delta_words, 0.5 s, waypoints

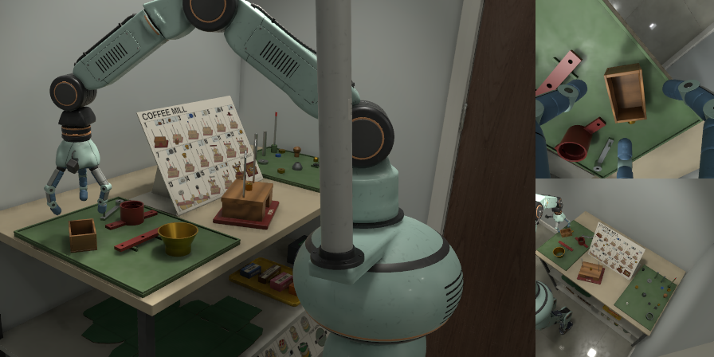R -393 445 1090, 0 100 0, -95 0 30, 88, tips 0 -52 147, 45 26 146, -45 26 147. Base. Camera 563, 2 32 95, 100 -6 0

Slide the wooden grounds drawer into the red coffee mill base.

R left 5 up 3 away 15 ccw 33 close 1t500501500i500500500m499500500 B500500500
